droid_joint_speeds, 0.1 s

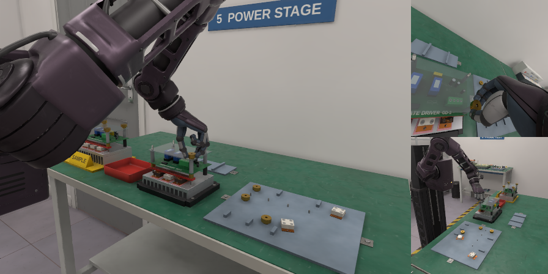R joints 135 18 -137 127 79 -67 134, 443 -89 124, 0 0 -100, 84 -53 0, 14, tips 13 25 104, 19 53 105, 5 51 104, -8 34 52, -17 33 48. Torso joints 565. Base. Camera -59 -476 324, 80 55 -24, 57 -82 2

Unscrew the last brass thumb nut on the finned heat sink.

[-0.54, 1.18, 0.62, 0.19, -0.77, 0.31, -2.26, 1.00, 0.004, 0.023, -0.011, 0.000, 0.000, 0.000, -0.005, -0.015, -0.010, 0.000, 0.000, 0.000, 0.000, 0.000, 0.000, -0.008, 0.000, 0.000, 0.00]
